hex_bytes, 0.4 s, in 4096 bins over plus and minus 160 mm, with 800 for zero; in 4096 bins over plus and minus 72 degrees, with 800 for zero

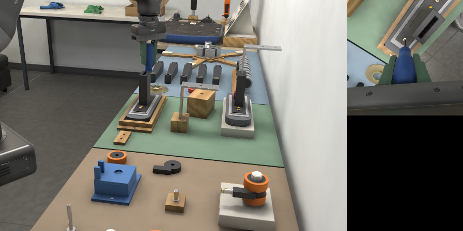R -74 334 1247, 0 100 0, -83 0 -56, 27. Base. Camera 1267, 1 40 92, 100 -3 0

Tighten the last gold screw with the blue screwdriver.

7E38FA5D68057FF445FFF800800800
